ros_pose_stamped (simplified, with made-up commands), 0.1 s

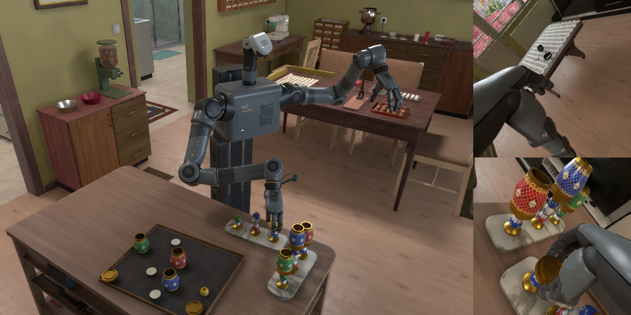R 539 -158 97, 1 0 -100, 85 -53 1, 45, tips 15 15 123, 26 77 124, 6 78 124, -14 42 56. L 421 463 445, 0 0 -100, -100 0 0, 96, tips 17 13 122, 29 -106 123, 6 -107 125, -18 -107 121. Camera 1442 -857 1020, -76 43 -49, 49 87 2
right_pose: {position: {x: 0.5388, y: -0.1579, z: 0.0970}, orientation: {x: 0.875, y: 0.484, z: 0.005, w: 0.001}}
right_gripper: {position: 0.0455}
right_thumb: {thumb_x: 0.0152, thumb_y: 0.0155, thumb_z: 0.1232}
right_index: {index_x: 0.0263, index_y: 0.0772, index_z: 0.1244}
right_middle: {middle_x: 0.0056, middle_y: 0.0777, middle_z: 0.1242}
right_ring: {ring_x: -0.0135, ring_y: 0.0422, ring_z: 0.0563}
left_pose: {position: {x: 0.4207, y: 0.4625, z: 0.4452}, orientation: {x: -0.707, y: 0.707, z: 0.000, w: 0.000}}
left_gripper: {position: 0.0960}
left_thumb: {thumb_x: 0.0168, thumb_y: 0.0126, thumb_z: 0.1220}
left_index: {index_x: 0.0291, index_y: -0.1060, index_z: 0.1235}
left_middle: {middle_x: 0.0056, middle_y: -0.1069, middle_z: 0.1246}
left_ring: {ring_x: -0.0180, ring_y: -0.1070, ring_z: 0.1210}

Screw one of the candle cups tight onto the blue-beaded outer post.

right_pose: {position: {x: 0.5383, y: -0.1579, z: 0.0890}, orientation: {x: 0.918, y: 0.397, z: 0.000, w: 0.000}}
right_gripper: {position: 0.0307}
right_thumb: {thumb_x: 0.0205, thumb_y: 0.0543, thumb_z: 0.1121}
right_index: {index_x: 0.0244, index_y: 0.0578, index_z: 0.1204}
right_middle: {middle_x: 0.0056, middle_y: 0.0579, middle_z: 0.1188}
right_ring: {ring_x: -0.0133, ring_y: 0.0418, ring_z: 0.0570}
left_pose: {position: {x: 0.4224, y: 0.4621, z: 0.4448}, orientation: {x: -0.707, y: 0.707, z: 0.000, w: 0.000}}
